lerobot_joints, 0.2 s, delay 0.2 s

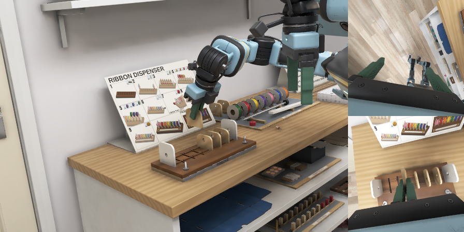R joints 140 22 -96 85 -102 101 103, 624 -165 154, 32 -35 -88, -70 -71 3, 5. L joints 18 132 48 108 137 -98 45, 393 285 319, 0 0 -100, 0 -100 0, 110. Torso joints 303. Base. Camera 581 1113 523, 8 -96 -28, -99 -6 -8
{"right_j1.pos": 139.7, "right_j2.pos": 22.2, "right_j3.pos": -96.1, "right_j4.pos": 84.9, "right_j5.pos": -102.0, "right_j6.pos": 100.6, "right_j7.pos": 103.3, "right_grip.pos": 5, "left_j1.pos": 17.8, "left_j2.pos": 132.4, "left_j3.pos": 48.3, "left_j4.pos": 107.5, "left_j5.pos": 136.8, "left_j6.pos": -97.9, "left_j7.pos": 45.2, "left_grip.pos": 100, "t1.pos": 303.4, "forward.pos": 0.0, "left.pos": 0.0, "turn_left.pos": 0.0}

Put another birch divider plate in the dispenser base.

{"right_j1.pos": 135.5, "right_j2.pos": 20.8, "right_j3.pos": -97.1, "right_j4.pos": 82.2, "right_j5.pos": -102.1, "right_j6.pos": 98.7, "right_j7.pos": 102.2, "right_grip.pos": 0, "left_j1.pos": 17.8, "left_j2.pos": 132.3, "left_j3.pos": 48.3, "left_j4.pos": 107.5, "left_j5.pos": 136.8, "left_j6.pos": -97.9, "left_j7.pos": 45.1, "left_grip.pos": 100, "t1.pos": 303.4, "forward.pos": 0.0, "left.pos": 0.1, "turn_left.pos": 0.0}
